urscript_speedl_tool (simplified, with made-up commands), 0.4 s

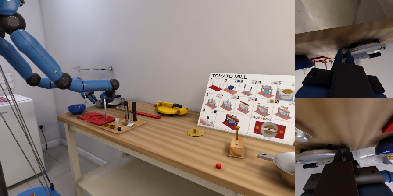R -337 362 1467, -47 71 52, -74 0 -67, 15. L -429 362 1572, 65 66 -38, 71 -34 62, 15. Base. Camera 403, -1 22 98, 100 5 0

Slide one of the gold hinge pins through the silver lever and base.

right: speedl(in_tool([-0.022, 0.000, 0.022, 0.01, 0.00, -0.01]), a=5)
right: rq_move(188)
left: speedl(in_tool([0.000, 0.000, 0.000, 0.00, 0.00, 0.00]), a=5)
left: rq_move(255)
set_base([0.000, 0.000, 0.000])
